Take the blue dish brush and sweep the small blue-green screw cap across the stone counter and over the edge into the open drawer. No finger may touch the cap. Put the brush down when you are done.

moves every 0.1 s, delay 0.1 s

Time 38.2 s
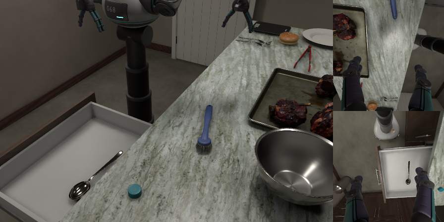C536 R431586494500600500587500451083t500450596i508549597m492549597e407525541 L561585492500600500413500549083t500550596i508451597m492451597e507530488

hold
R500503500 L500502500
R500510500e500509500 L500509500e500509500
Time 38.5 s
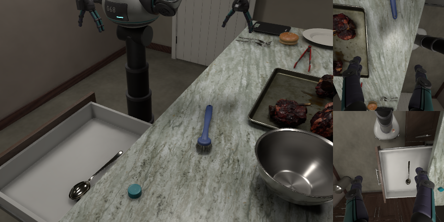C536 R431587494500600500587500451083t500450596i508549597m492549597e407525541 L561586492500600500413500549083t500550596i508451597m492451597e507530487

R500517500e500518500 L500518500e500518500
R500521501e500521500 L500522500e500522500
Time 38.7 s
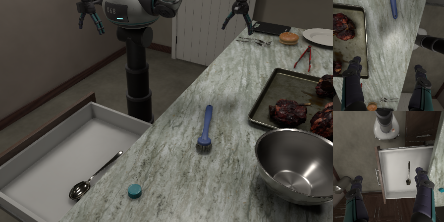C536 R431591494500600500587500451083t500450596i508549597m492549597e407529541 L561590492500600500413500549083t500550596i508451597m492451597e507534487

R500522501e500521500 L500522500e500521500
R500518500e500520501 L500518501e500520500
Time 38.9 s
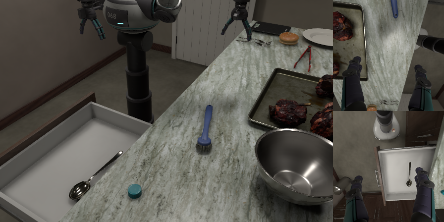C536 R431596494500600500587500451083t500450596i508549597m492549597e407534541 L561595492500600500413500549083t500550596i508451597m492451597e507539487

R500511500e500515501 L500511501e499515501
hold
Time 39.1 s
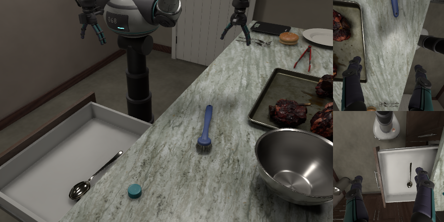C536 R431599494500600500587500451083t500450596i508549597m492549597e407538541 L561598492500600500413500549083t500550596i508451597m492451597e507543488

hold
hold
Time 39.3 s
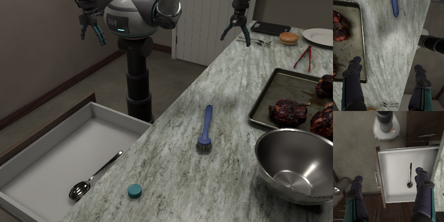C536 R431599494500600500587500451083t500450596i508549597m492549597e407538541 L561598492500600500413500549083t500550596i508451597m492451597e507543488

hold
hold
L498503497499499500500t500497500i500503500m500503500
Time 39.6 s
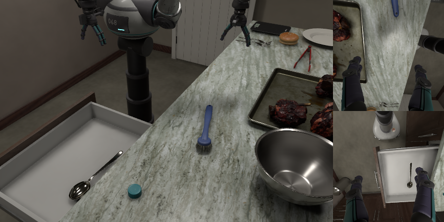C536 R431599494500600500587500451083t500450596i508549597m492549597e407538541 L561598492500600500413500549083t500550596i508451597m492451597e507543488

L495508492498498501500t500493500i500507500m500507500
L491515486497497502500t500490500i500510500m500510500
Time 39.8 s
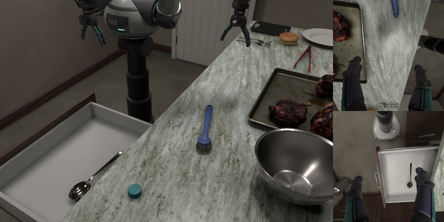C536 R431599494500600500587500451083t500450596i508549597m492549597e407538541 L560599491500600499413501548083t500548596i508453597m492453597e506543487

L488521481496496502500t500489500i500510500m500510500
L485526476495495503500t500490500i500511500m500511500
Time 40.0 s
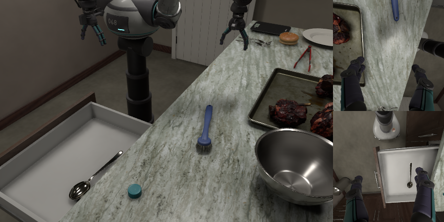C536 R431599494500600500587500451083t500450596i508549597m492549597e407538541 L558603487498600496411500546071t500542596i508459597m492459597e505544486

L482530472494493503500t500492500i500511500m500511500
L482531471494493503500t500494500i500510500m500510500e494511489
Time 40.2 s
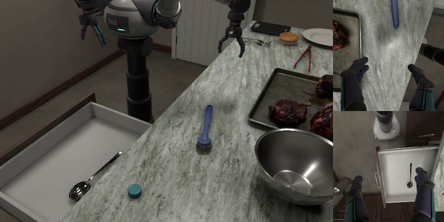C536 R431599494500600500587500451083t500450596i508549597m492549597e407538541 L555609482496600492409500542059t500536596i508465597m492465597e504546484

L482531470493493503500t500495500i500504500m500504500e495512489
L482531470493493503500t500495500i500504500m500504500
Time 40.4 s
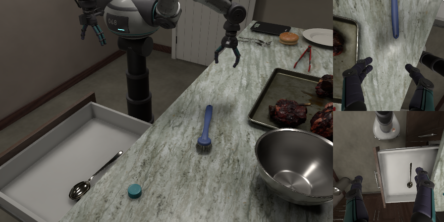C536 R431599494500600500587500451083t500450596i508549597m492549597e407537541 L550616475495599487407500537050t500532596i508471597m492471597e503549481

L482531471493494502500t500502500i500503500m500503500
L482531471493494502500t500490499i500513498m500513498
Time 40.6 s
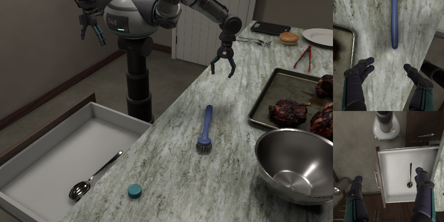C536 R431599494500600500587500451083t500450596i508549597m492549597e407538541 L546623468494598482405500532046t500530596i508472597m492472597e503551480

L482530472493493502500t500501500i500501500m500501500
L484527474494494502500t500498500e499514491
